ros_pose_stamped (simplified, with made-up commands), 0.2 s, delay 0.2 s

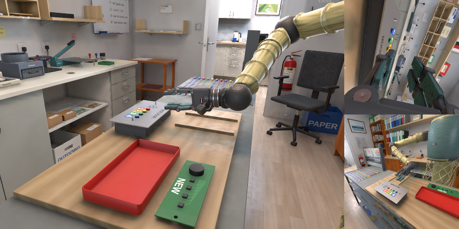R 736 34 130, 93 33 -15, 14 4 99, 38. Camera 235 671 367, 57 -74 -34, -78 -62 3
pose: {position: {x: 0.7357, y: 0.0338, z: 0.1298}, orientation: {x: 0.438, y: 0.618, z: 0.535, w: 0.375}}
gripper: {position: 0.0382}

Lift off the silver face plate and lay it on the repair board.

pose: {position: {x: 0.7150, y: 0.0497, z: 0.1301}, orientation: {x: 0.411, y: 0.576, z: 0.575, w: 0.409}}
